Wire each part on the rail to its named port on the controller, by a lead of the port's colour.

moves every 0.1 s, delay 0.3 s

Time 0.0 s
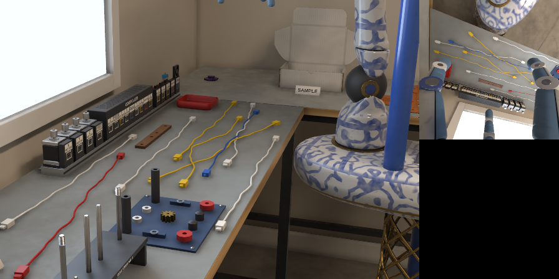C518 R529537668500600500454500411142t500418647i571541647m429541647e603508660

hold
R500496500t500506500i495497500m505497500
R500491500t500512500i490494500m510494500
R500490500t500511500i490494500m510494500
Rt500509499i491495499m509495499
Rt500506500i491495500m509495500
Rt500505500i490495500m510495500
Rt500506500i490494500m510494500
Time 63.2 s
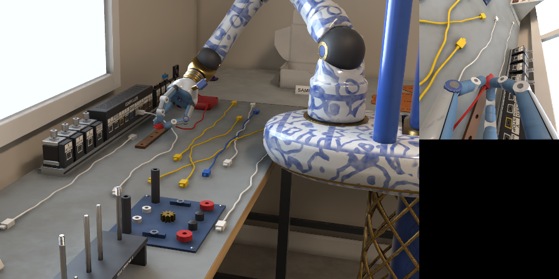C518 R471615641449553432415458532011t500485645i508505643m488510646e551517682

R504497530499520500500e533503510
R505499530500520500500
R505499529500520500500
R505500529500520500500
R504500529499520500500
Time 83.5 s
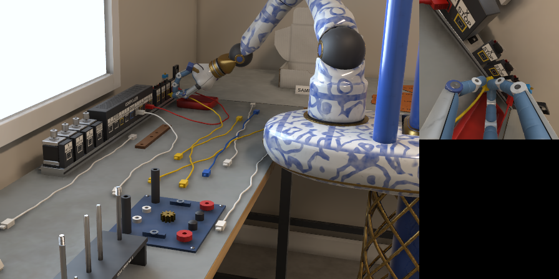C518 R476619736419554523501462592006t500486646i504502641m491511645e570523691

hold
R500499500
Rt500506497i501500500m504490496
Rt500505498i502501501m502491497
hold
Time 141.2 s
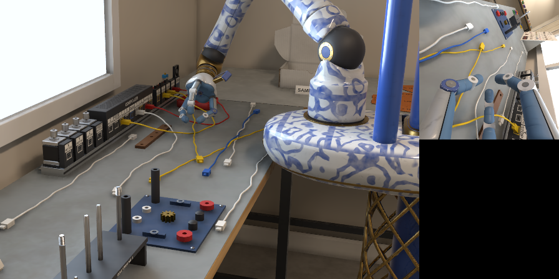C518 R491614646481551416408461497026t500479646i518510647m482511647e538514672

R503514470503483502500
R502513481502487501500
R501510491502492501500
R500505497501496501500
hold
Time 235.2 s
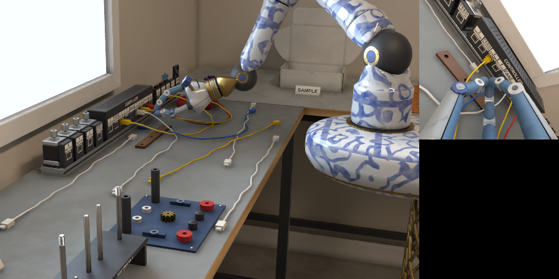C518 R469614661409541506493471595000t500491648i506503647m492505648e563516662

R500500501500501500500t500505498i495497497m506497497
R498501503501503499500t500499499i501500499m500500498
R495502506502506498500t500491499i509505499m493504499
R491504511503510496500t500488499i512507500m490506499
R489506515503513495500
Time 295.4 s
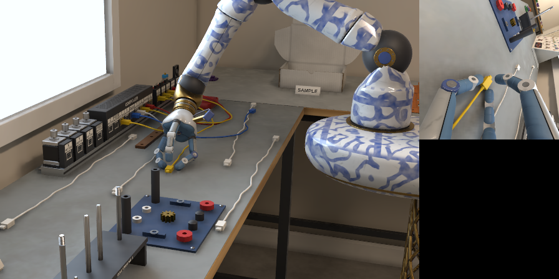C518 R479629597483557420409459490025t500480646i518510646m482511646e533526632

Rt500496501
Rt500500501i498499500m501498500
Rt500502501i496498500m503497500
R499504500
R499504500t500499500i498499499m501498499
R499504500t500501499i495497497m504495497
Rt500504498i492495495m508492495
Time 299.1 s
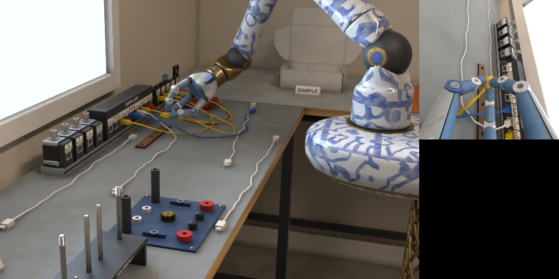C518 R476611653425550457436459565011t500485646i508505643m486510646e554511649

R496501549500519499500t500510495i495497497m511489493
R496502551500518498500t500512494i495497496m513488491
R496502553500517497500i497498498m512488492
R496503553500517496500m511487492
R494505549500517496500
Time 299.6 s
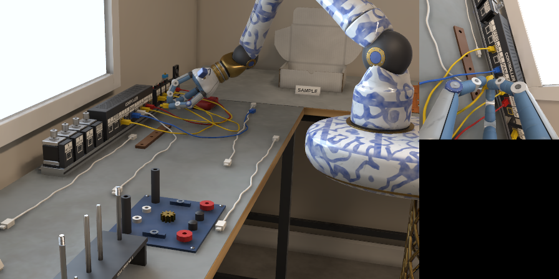C518 R475612678415551484460460583006t500486646i503502640m488510646e556512653

R492508541500517497500
R488512527500516497500
R486514514500515497500
R488512504500512497500
R492509501500508498500
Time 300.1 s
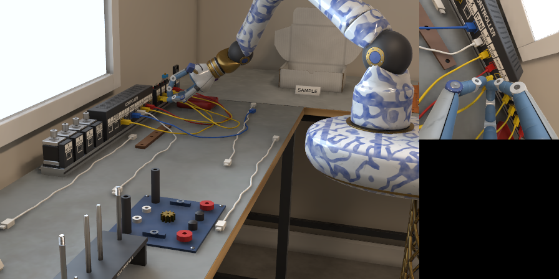C518 R473614704418556509484463591005t500486645i502501639m488510646e555517656

Rt500509495i501501501m508487493
R498501500500501500500t500507497i504502503m506488495
hold
R500500499t500506497i504502502m503490496
Rt500505498i504502502m502492498
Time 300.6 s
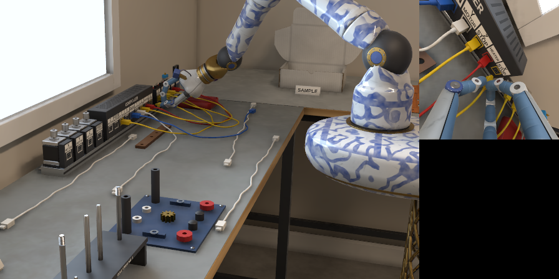C518 R468620709423559523499464593005t500486645i502501639m488510646e550520654

Rm502492497
Rm504492497
hold
hold
R496498500503499501500
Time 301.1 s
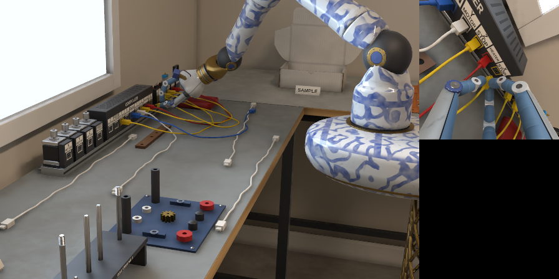C518 R468620709423559523499464593011t500485646i507504643m486509647e550520654

R492497501506497501500
R491497501506498500500
R492499501504499500500m506494497
R494499500502500500500
R496499500
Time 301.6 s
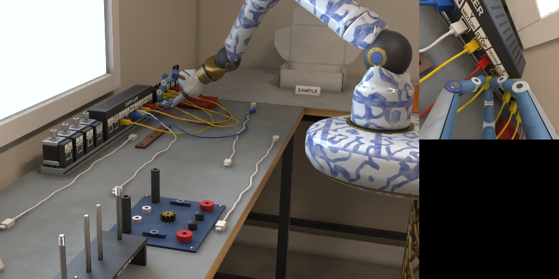C518 R466619709422558523498460592011t500485646i508504643m485508647e549521653

R498500502
R499501503
R499502502497500501500t500506497i499500499m507494496
R498501501496500501500t500507496i497499498m508493495
R498499500502500500500t500508496i496498498m510492494
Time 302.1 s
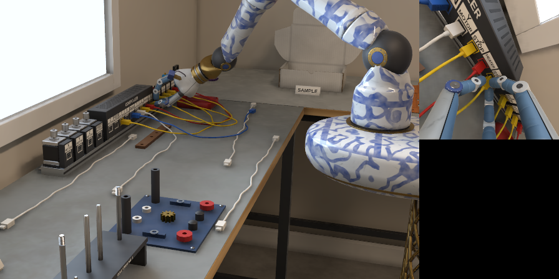C518 R464619710422557525497456590011t500485646i508504643m485508647e548522652

R498498499508500498500t500509495i495497497m511491493
R498499499505500499500t500510495i495497497m512489492
R498500501498500501500t500511495i495497497m513488492
Ri497498498
hold
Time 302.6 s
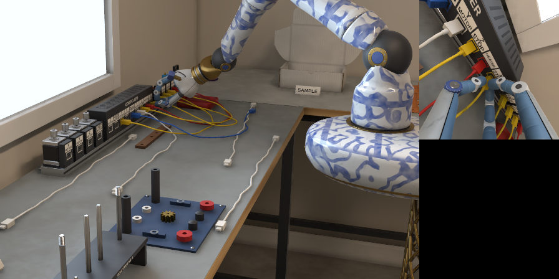C518 R463619710422557527496453588007t500486645i503502641m487509646e547522652

hold
hold
R498500500500500501500
R499501500499500505500t500513493i497498498m513486490
R500501500499500511500m514486490
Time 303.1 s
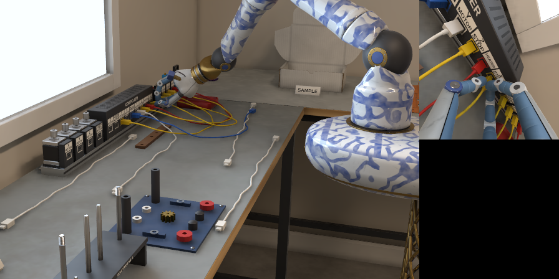C518 R464619710422557525497456590005t500486645i501501639m488510646e548522653

R500501500499500514500
R500501500499500514500
R500501500499500514500
R500501500498500514500
R500503501494500510500
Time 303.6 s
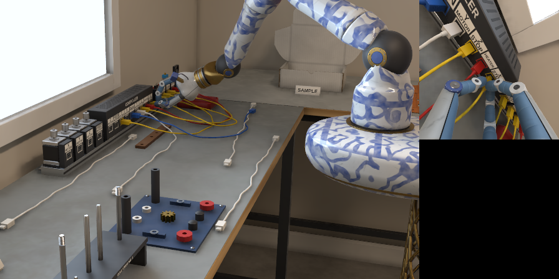C518 R464619710416548525502457590004t500486645i501500639m488510646e548525655

R499503502491499506500
R498500501495499503500m513484490
R497496500502500501500
R496499498510500498500
R495502498514500496500
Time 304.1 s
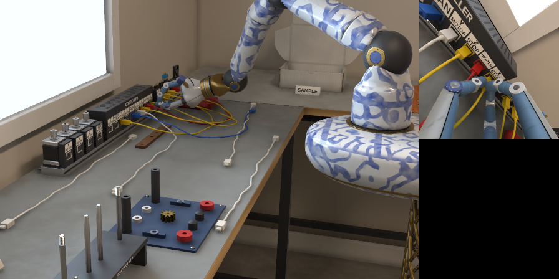C518 R464620710408533522510465593004t500487645i500500639m488510645e549531661

R495501499
R495497500501500500500t500513494i497498498m516488489
R496499502493500502500e501503503
R496502502490500503500
R496502501495500502500
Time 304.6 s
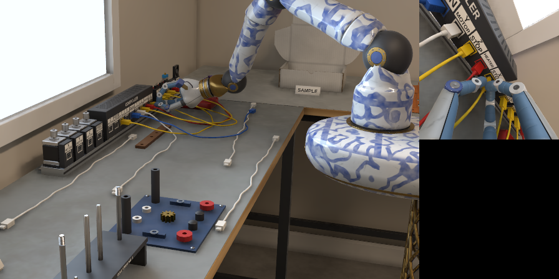C518 R464620710409533526508454588004t500487645i500500639m488510645e547531658

R496498500501500501500
hold
R496498500501499500500
hold
hold
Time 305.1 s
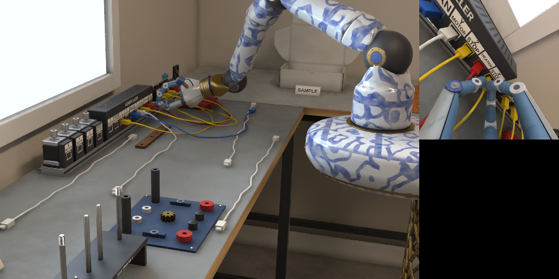C518 R464620710409533524510461591004t500487645i501501639m490511645e548531659

R496502501494500502500
R495504502489500504500
R495501502
R495497501500500500500
R494497499507500498500i495498497m514486491
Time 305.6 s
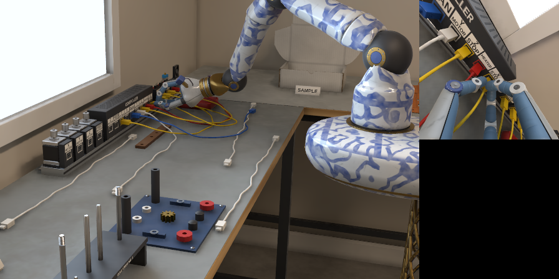C518 R464620710408533523510463592004t500487645i501501639m490511645e548531660

R494500499510500498500
R495503499511500498500
R495504499510500498500
R495500499504500499500
R495497500498500500500
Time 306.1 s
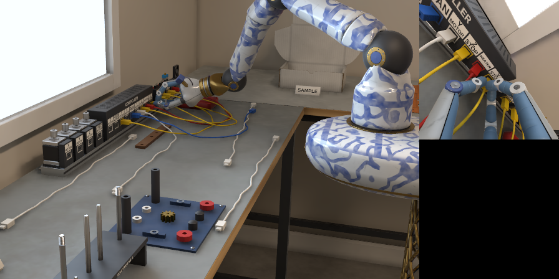C518 R463620710409533524509460591004t500487645i501501639m490511645e548531659

R496497501494500502500
R496499502494500502500
R496500501496500502500
R496500500498499501500
hold
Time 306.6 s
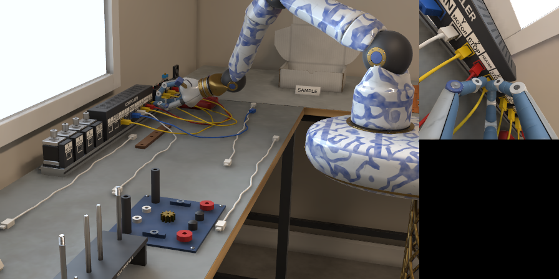C518 R463619710409533525509458590004t500487645i501501639m490511645e548531659

hold
hold
R495504501494500502500
R495507502489500503500
R494503502493500502500
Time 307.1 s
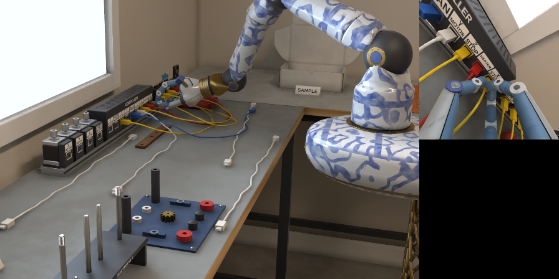C518 R463619710408533523509462592004t500487645i501501639m490511645e549531660

R493497501501500500500
R493498500507500499500
R493501499509500498500
R493504499510500497500
R493504499510500497500
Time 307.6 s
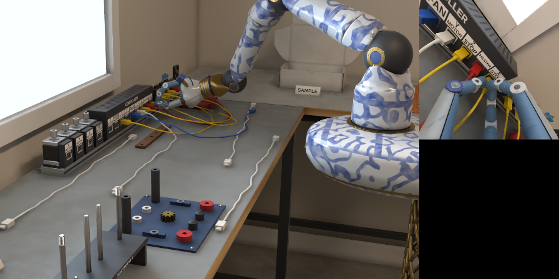C518 R463620710408533521511469594004t500487645i502501639m490511645e550532662

R493501500505499499500
R493497500499499501500
R494497501494500502500
R494500501493500502500
hold
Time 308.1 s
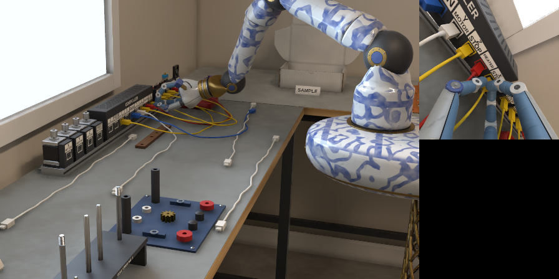C518 R463620710409533526509455589004t500488645i501501639m490511645e547532659

R495501501
hold
hold
R494502500
R493504500
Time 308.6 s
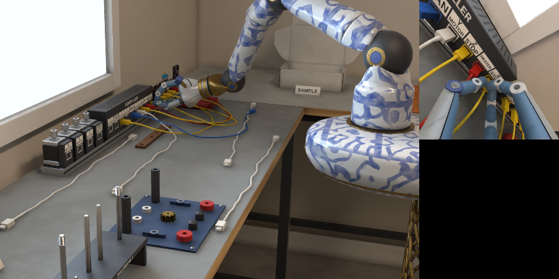C518 R462620710408533523510462592004t500487645i501501639m490512645e549532660

R493501501
R492499501
R492501501
R492503501
R493502501
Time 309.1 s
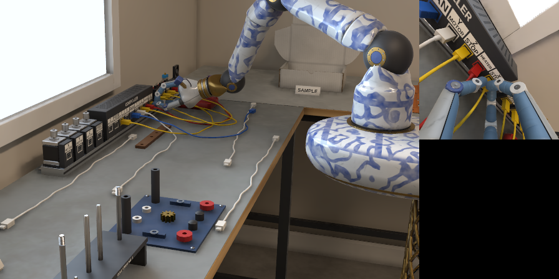C518 R462620710408533523510462592004t500487645i501501639m490512645e549532660

R493499501
hold
R493501501499500500500
R495500500498500495500e497495495
R498500499497499489500e499487491
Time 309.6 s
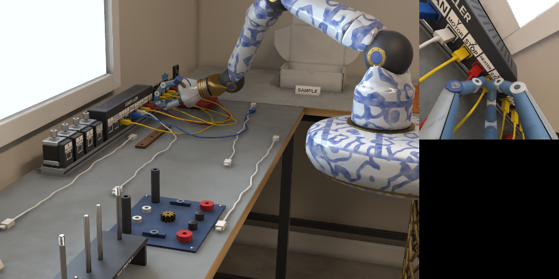C518 R462620710408533523510462592004t500487645i501501639m490511645e549532660

R499499499495499485500
R500499499495500484500
R500499499497500489500
Ri494496496m514485490
hold
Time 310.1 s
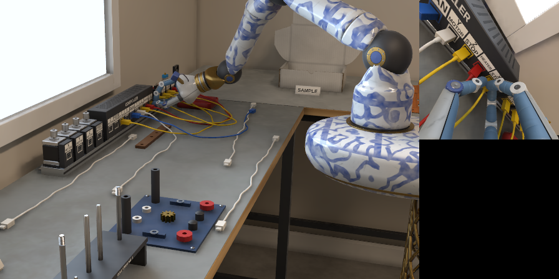C518 R462620710413545521505466594004t500488645i502502640m490512645e549528658

hold
R500501500t500506497i497498498m507492496
R500502500t500501500i499500500m501500500
R500502500t500499500i501501500m499500500
Rt500499500i502501500m498500500
Rt500498499i502501500m498500499
